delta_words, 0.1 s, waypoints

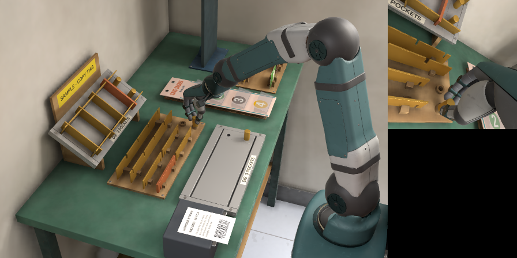R -1 880 1148, 0 100 0, -64 0 77, 9, tips 16 36 124, 21 61 125, 4 60 125. Camera 926, 0 63 78, 100 0 0

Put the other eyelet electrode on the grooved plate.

R right 0 tipaway 0 close 9t501512496i499493497m500495498
